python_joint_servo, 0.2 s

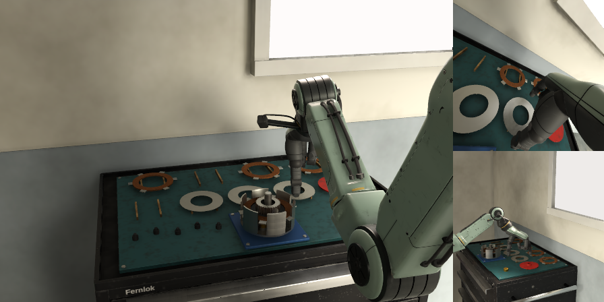R joints 10 17 105 -11 -86 14, 658 -125 43, 1 -1 -100, 89 -46 1, 70, tips 20 -5 148, 20 116 150, 8 53 89, -13 48 79. Torso joints 747. Base. Camera -142 362 476, 87 -34 -37, -37 -93 0
arm.servo_j([0.181, 0.304, 1.841, -0.185, -1.509, 0.252])
arm.gripper.move(0.070)
arm.move_thumb(0.020, -0.005, 0.148)
arm.move_index(0.020, 0.116, 0.150)
arm.move_middle(0.008, 0.053, 0.089)
arm.move_ring(-0.013, 0.048, 0.079)
torso.move(0.747)
base.move(0.000, 0.000, 0.000)

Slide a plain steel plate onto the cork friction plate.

arm.servo_j([0.180, 0.303, 1.835, -0.185, -1.502, 0.254])
arm.gripper.move(0.071)
arm.move_index(0.020, 0.117, 0.150)
